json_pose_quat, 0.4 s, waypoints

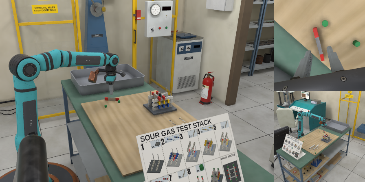R 279 554 80, 0 0 -100, 31 -95 0, 34. Base. Camera 1065 -829 758, -37 84 -39, 92 40 1
{"arm": {"position": [0.279, 0.554, 0.080], "rotation": [0.001, 0.987, 0.159, 0.000], "gripper": 0.034}, "base": [0.000, 0.000, 0.000]}

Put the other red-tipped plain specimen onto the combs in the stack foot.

{"arm": {"position": [0.276, 0.554, 0.035]}}
